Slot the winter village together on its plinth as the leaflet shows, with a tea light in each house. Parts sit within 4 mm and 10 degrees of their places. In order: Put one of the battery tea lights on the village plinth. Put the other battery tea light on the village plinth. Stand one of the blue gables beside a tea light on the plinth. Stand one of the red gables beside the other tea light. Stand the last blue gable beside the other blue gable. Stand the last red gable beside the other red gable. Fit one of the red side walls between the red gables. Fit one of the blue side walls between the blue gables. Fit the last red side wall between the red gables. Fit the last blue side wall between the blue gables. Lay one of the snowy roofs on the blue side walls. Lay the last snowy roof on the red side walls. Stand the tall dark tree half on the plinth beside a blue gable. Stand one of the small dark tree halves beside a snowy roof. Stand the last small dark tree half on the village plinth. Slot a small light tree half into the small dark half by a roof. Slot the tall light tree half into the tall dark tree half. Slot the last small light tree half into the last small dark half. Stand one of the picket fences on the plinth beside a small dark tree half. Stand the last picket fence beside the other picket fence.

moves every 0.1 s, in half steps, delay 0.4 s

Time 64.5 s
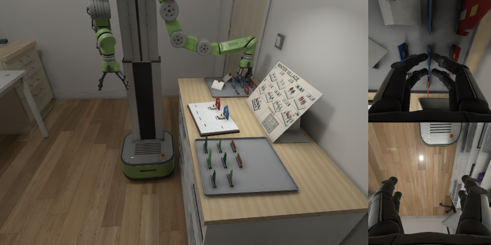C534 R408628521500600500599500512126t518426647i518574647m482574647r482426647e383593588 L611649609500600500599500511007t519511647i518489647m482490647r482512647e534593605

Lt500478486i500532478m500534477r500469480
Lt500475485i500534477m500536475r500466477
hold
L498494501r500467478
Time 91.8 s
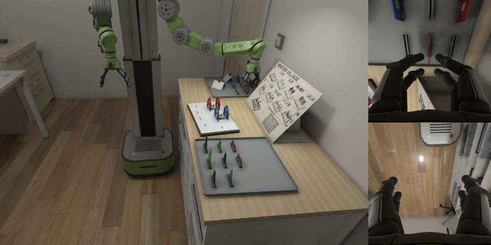C534 R407628532500600500599500512126t518426647i518574647m482574647r482426647e381593599 L614647579500600500599500511022t518519646i518481647m482481646r482519647e539590598

Lt500495500i500505500m500506500r500494500
Lt500495500i500505500m500506500r500494500
L498498501t500495500i500505500m500506500r500494500
Lt500495500i500505500m500506499
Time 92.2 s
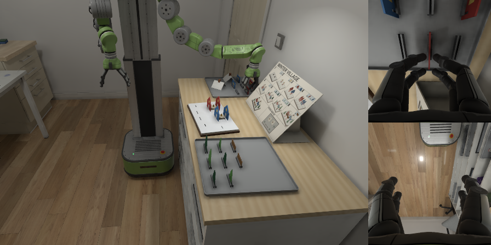C534 R407628532500600500599500512126t518426647i518574647m482574647r482426647e381593599 L614654579500600500599500511011t518513646i518486647m482486647r482512647e539592597

Lt500499500i500502499m500503499r500498499
Lt500491495i500515492m500515492r500485492
Lt500482489i500528483m500527483r500472482
Lt500476484i500535476m500535475r500465475
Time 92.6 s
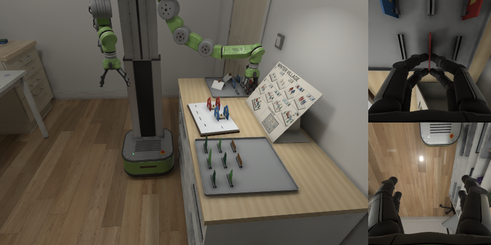C534 R407628532500600500599500512126t518426647i518574647m482574647r482426647e381593599 L614654579500600500599500511001t518508647i518491647m482492647r482506647e539592597

Lt500477486i500534478m500534477r500466476
hold
Li500534478
hold
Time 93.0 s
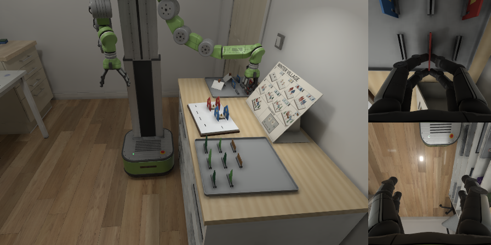C534 R407628532500600500599500512126t518426647i518574647m482574647r482426647e381593599 L614654579500600500599500511000t518506646i518493646m482494646r482505646e539592597

hold
hold
hold
hold
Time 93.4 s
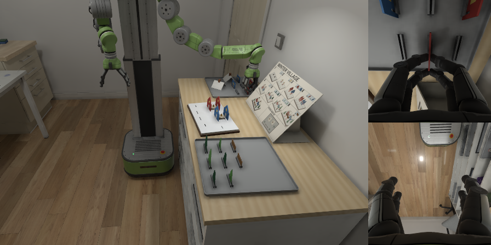C534 R407628532500600500599500512126t518426647i518574647m482574647r482426647e381593599 L614654579500600500599500511000t518505645i518493646m482495646r482504646e539592597

hold
L498484501
L496470501
L491458497500504500500
